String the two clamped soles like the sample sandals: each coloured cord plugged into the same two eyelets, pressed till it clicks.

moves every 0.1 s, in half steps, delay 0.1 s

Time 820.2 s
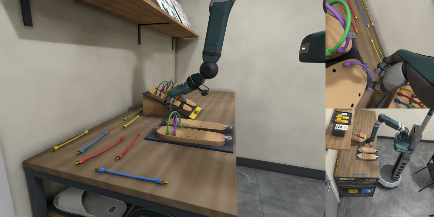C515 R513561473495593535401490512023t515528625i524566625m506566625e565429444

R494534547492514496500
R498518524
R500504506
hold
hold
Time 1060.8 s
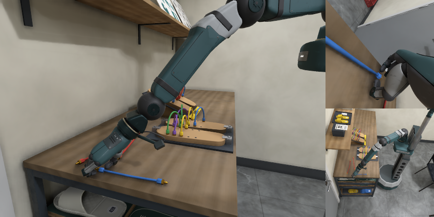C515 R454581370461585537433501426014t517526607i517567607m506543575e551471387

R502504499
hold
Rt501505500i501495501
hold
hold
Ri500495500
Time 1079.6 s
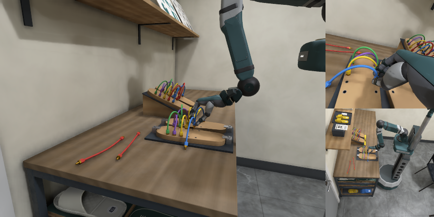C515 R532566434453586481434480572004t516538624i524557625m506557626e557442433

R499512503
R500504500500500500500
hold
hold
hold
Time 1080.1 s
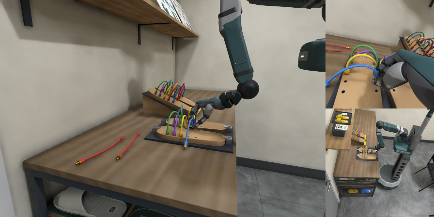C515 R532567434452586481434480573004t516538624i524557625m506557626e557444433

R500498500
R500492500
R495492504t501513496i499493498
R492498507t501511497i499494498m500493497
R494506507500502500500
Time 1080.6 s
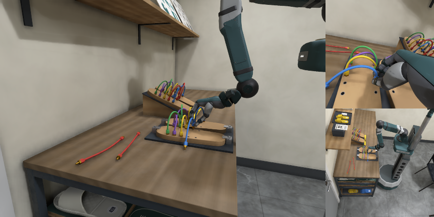C515 R531566435452586481434480573004t516537624i524556626m507557626e557442434

R499510503
R500508500500500500500m499493497
Rt500513496
Rt501515495i498493497m499492496
Rt501516494i498492497m499491496
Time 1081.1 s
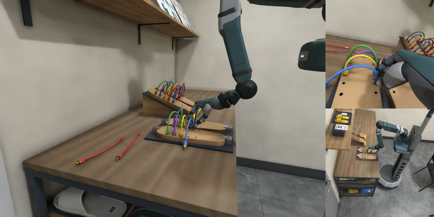C515 R531567435452586481435480573004t516537625i524557626m506557626e557443434

Rt501517494
Rt501519493i498490497m499489495
R503508501494506502500t502526489i497487495m499486493
R503514503489510504500t502527488i497486494
R503518503491508503500m499485493
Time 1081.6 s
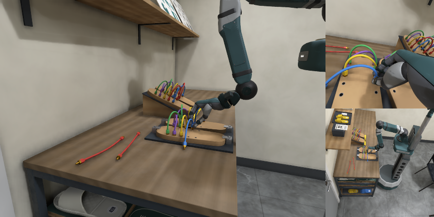C515 R531568435450584479438482576003t516539624i525557626m506556626e557445434

R505522502
R501522502
R496520500
R497518497
R498520494
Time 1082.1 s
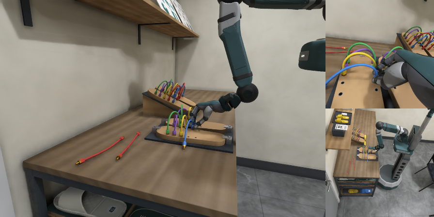C515 R531569436448583479439481577001t517540624i526558626m504555625e556448435

R499522496
R499520498
R497512499
R497502499
hold
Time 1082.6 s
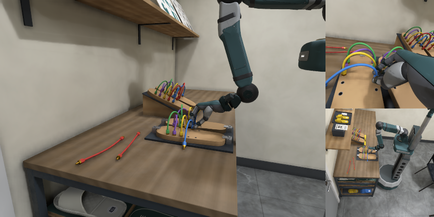C515 R532569436449583479439482577001t517540624i526558626m504555626e556448435

R496502500
hold
hold
Rt502521490i496487495m502489493
Rt500508496i498495497m502497496
Rt499493500i498504499m502507499
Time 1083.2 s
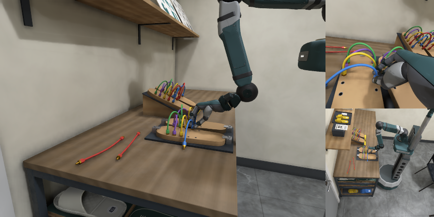C515 R531569436449583479439482577001t517540624i526558626m504555626e556447435

R497502497t498488501i499507500m501510500
Rt498487501i499508500m501511501
Rt499491501i499506501
Rt500497500i499502500m500502500
hold
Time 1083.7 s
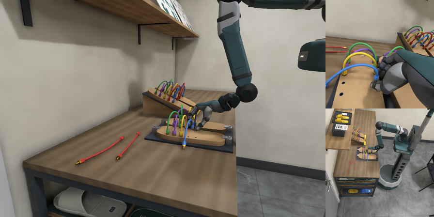C515 R531569435449583478439483577024t515527624i524565625m506567625e556447435

R503490503i500501500m500499500
R510470505500502500500
R519454495501500497500
R531448474502494495500t500501500
R529452453503486490500
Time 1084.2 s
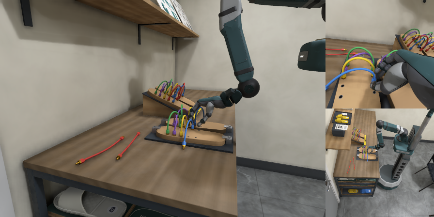C515 R534562435450584479438483577024t515527624i524566625m506566625e558438434

R520464439503480486500
R505478434504474482500
R489488436506472481500
R473496440506472481500
R462504444506472481500
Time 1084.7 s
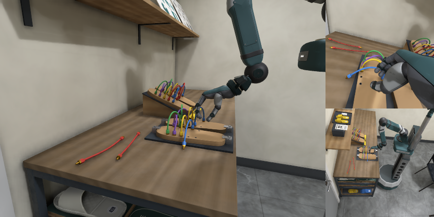C515 R537556419468591474422490562023t515528624i524566625m506566625e561424420

R452516452506476483500
R441530462505480483500
R437538474505484485500
R439542486505488490500
R457532494502494493500
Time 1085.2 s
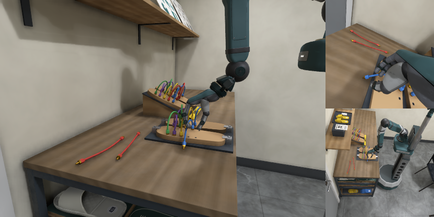C515 R525561410486595474411500546023t515528624i524566625m506566625e560424413

R480514497501498497500
R496502500
hold
R501500502500500500500
R500500500
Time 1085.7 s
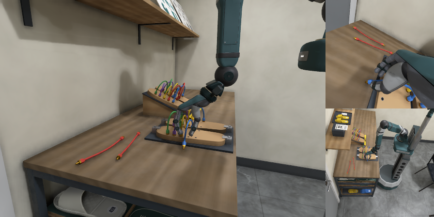C515 R519566409490596475410502543023t515528624i524566625m506566625e558428412

hold
R497510499501498497500
R493530498505492492500
R492542496505490490500
R494538496
R499526498
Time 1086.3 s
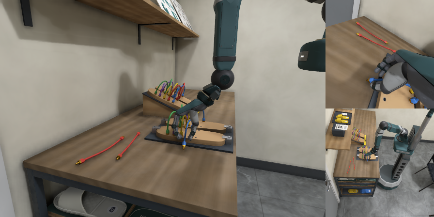C515 R518571408495597477408505539023t515528624i524566625m506566625e556431412

R502512499500500500500
R500502500
hold
hold
Rt500504500i500495500m500495500
hold
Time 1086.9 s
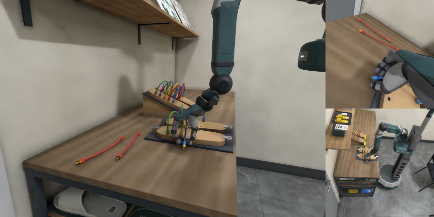C515 R518574408496597477408506539021t515529624i524565625m506565625e555435412

Rt500504500i500495500m500495500
Rt500504500i500495500m500495500
Rt500504500i500495500m500495500
Rt500504500i500495500m500495500
Rt500504500i500495500m500495500
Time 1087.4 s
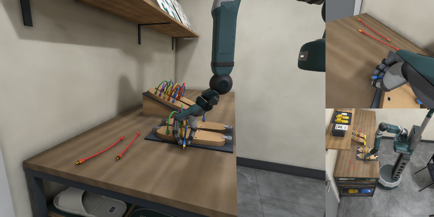C515 R518574408496597477408506539008t516534624i524558626m506558626e555435412

Rt500499500i500494500m500499500
Rt500505498i499498499m500497498
Rt501512496i499496498m500495497
Rt501515495i499496497m500494497
Rt501511497i499496498m500496498
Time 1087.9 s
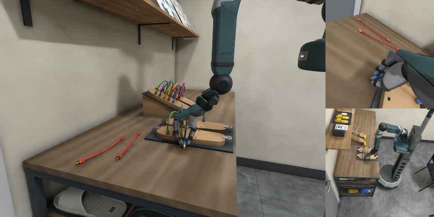C515 R518574408496597477408506539004t516536624i524556626m507555625e555435412

Rt501510497i499494498m499495498
Ri498494498
hold
Rt501511497m500495498
hold
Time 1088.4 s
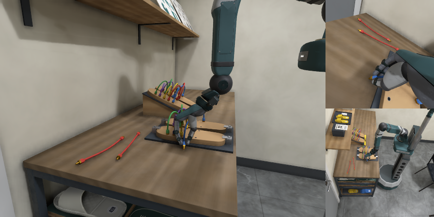C515 R518574408496597477408506539003t516537624i524556625m506554625e555435412

R501492502503496501500t501512496i499493497
R501476504507492502500m500494498
R500468506512484504500t501513495m500494497
R501474508517478506500i498492498
R501480508520476508500m499493497
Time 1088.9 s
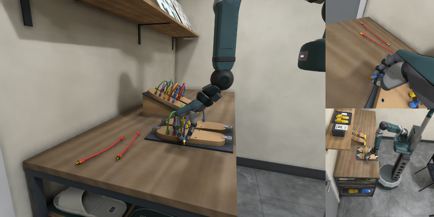C515 R518570409495598483405501531002t516538624i524556625m507554625e556431412

R501482508522474507500
R501480508522474509500t501514495i498492497
R503482508522474509500
R507486506524474506500t501515495i498491497
R508490504524476506500
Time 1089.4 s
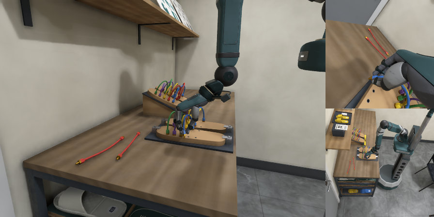C515 R519565412490599502401490507002t516538624i524555626m506554625e558428412

R515494499522476507500
R518496496522476507500m500493497
R519498493524474506500
R519500493524474508500
R521502494524476508500
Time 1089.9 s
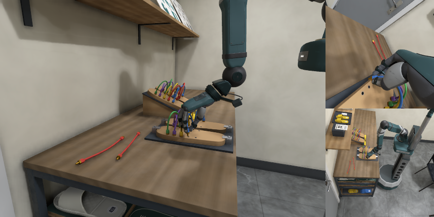C515 R523563412480595522403485479001t516538624i524555626m506554625e557428410

R521502494524476508500
R522502501519482506500
R525508510514490503500
R522514513
R512518508503500501500
